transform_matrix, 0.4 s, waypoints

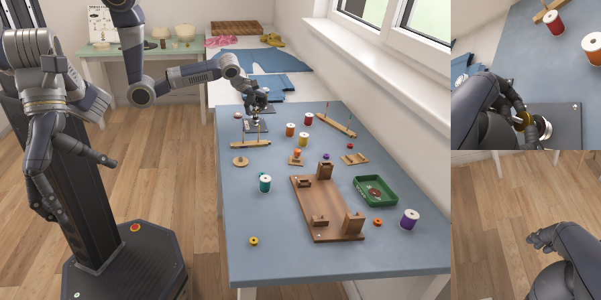R 348 -274 254, 52 20 -83, -15 -94 -32, 96, tips 15 -12 123, 21 106 124, 4 106 125, -13 107 122, -28 104 102. L 412 454 54, 0 1 -100, -51 -86 0, 8, tips 22 -31 106, 18 -64 108, 7 -44 66, -10 -41 57, -21 -40 52. Base. Camera 713 -522 591, -33 75 -57, 92 40 -1
right matrix: 0.839 -0.149 0.524 0.348 -0.289 -0.937 0.196 -0.274 0.462 -0.315 -0.829 0.254; gripper: 0.096; thumb: 0.015 -0.012 0.123; index: 0.021 0.106 0.124; middle: 0.004 0.106 0.125; ring: -0.013 0.107 0.122; little: -0.028 0.104 0.102
left matrix: 0.859 -0.512 -0.003 0.412 -0.512 -0.859 0.006 0.454 -0.006 -0.004 -1.000 0.054; gripper: 0.008; thumb: 0.022 -0.031 0.106; index: 0.018 -0.064 0.108; middle: 0.007 -0.044 0.066; ring: -0.010 -0.041 0.057; little: -0.021 -0.040 0.052
base: 0.000 0.000 0.000

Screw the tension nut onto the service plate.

right matrix: 0.838 -0.149 0.524 0.347 -0.289 -0.937 0.196 -0.274 0.462 -0.316 -0.829 0.255
left matrix: 0.860 -0.510 0.000 0.411 -0.510 -0.860 0.006 0.455 -0.003 -0.005 -1.000 0.055; gripper: 0.014; thumb: 0.022 -0.027 0.106; index: 0.018 -0.068 0.108; ring: -0.010 -0.040 0.058; little: -0.021 -0.039 0.053
